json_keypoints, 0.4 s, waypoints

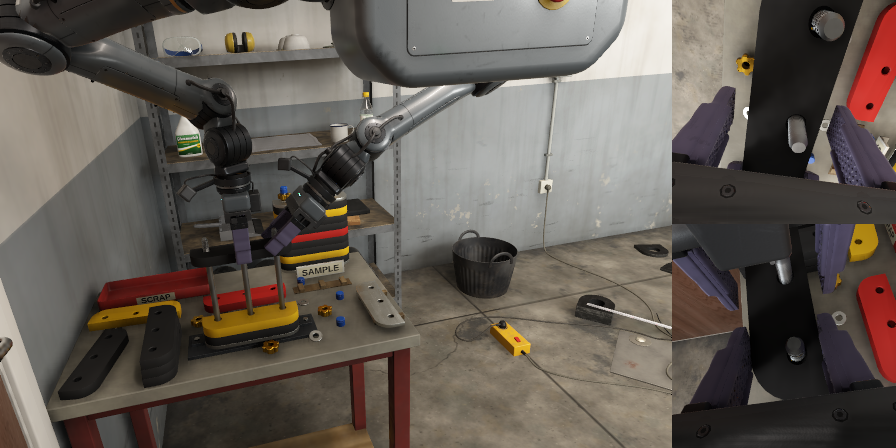R 295 247 217, -1 76 -66, 100 1 0, 53. L 294 306 210, 0 0 -100, 100 1 0, 76. Base. Camera -571 305 573, 91 -20 -36, -24 -97 -5
{"right": {"points": [295.9, 156.6, 295.3, 258.7, 246.9, 216.6, 331.6, 247.7, 216.8]}, "left": {"points": [294.0, 306.3, 329.8, 341.9, 307.0, 209.7, 246.0, 305.8, 209.8]}, "base": [0.0, 0.0, 0.000]}

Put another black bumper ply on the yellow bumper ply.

{"right": {"points": [294.8, 161.2, 285.7, 262.8, 249.5, 204.9, 324.8, 250.4, 205.1]}, "left": {"points": [292.3, 321.9, 368.9, 340.3, 325.1, 249.0, 244.6, 318.9, 248.8]}}
